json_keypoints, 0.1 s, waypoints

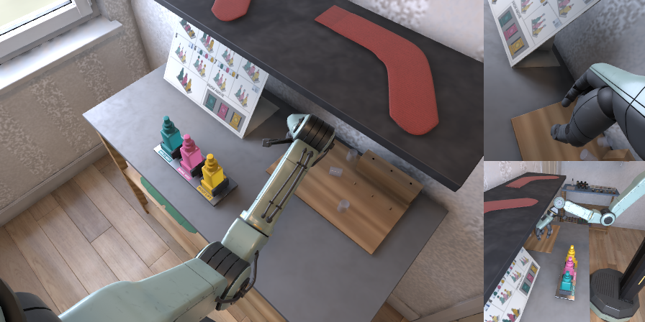R 662 299 103, 0 1 -100, 63 77 1, 23, tips 19 27 149, 20 86 150, 8 52 90, -13 48 80. Base. Camera 237 -91 888, 30 46 -83, 83 -56 -1
{"arm": {"points": [662.0, 298.3, 222.7, 648.8, 282.6, 102.5, 676.2, 316.1, 102.9], "thumb": [19.4, 26.7, 148.7], "index": [20.0, 85.8, 149.9], "middle": [8.4, 52.3, 89.7], "ring": [-13.4, 48.3, 79.5]}, "base": [0.0, 0.0, 0.000]}

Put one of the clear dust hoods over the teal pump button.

{"arm": {"points": [700.5, 261.2, 218.6, 688.4, 246.9, 98.2, 716.4, 279.4, 99.2], "thumb": [19.5, 26.7, 148.7], "index": [19.9, 85.9, 149.8], "middle": [8.3, 52.2, 89.7], "ring": [-13.4, 48.3, 79.6]}}
